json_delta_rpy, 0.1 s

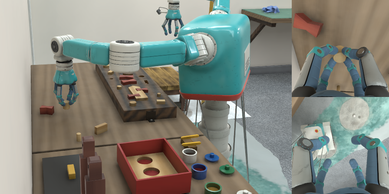R 342 -382 181, -1 -1 -100, -79 -61 2, 60, tips 0 -36 123, 36 0 123, 0 37 123, -37 0 124. L 505 460 61, 0 0 -100, -3 -100 0, 19, tips 0 13 123, 15 0 122, 0 -19 123, -17 0 123. Base. Camera -213 1623 599, 31 -88 -36, -94 -34 3

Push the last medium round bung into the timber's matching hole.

{"right": {"grip": 0.47}, "left": {"position": {"x": -5.2, "y": -17.8, "z": 11.3}, "grip": 0.04}}
